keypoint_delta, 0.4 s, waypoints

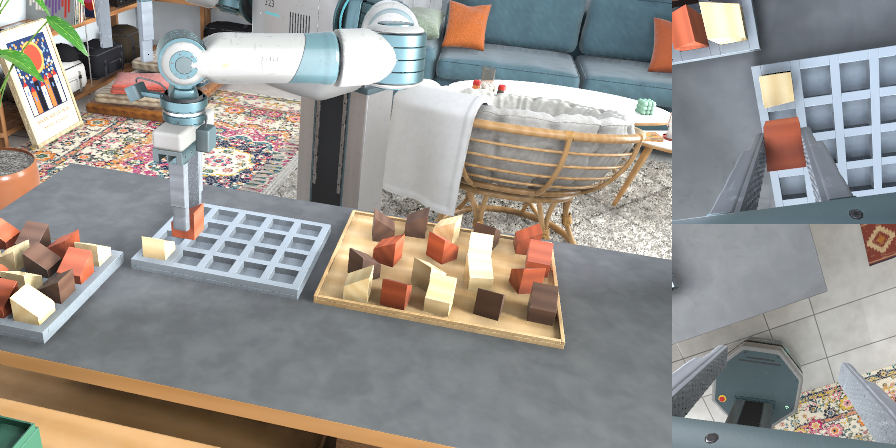R -408 363 1398, 0 100 0, -77 0 64, 128. L -206 520 977, 0 100 0, 21 0 98, 39. Base. Camera 620, 3 47 88, 100 -7 0

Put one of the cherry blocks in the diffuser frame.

R501500500499500500499500500 L500544498497500488503500512 B500500500
